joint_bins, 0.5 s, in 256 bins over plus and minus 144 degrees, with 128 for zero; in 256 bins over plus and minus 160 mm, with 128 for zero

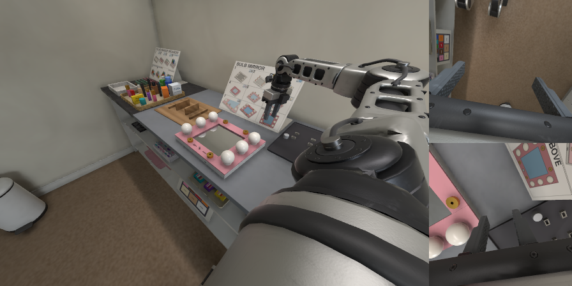R joints 49 98 -52 72 -84 85 -5, 303 -661 117, 6 -2 -100, -34 -94 0, 38. L joints 146 48 -96 105 138 -113 65, 292 199 396, 0 0 -100, 0 100 0, 110. Torso joints 349. Base. Head -48 39. Camera 97 -63 433, 52 -57 -63, -74 -68 0

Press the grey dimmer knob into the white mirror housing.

129 132 118 119 134 125 100 82 128 128 128 128 128 128 128 255 129 128 128 128 128 128
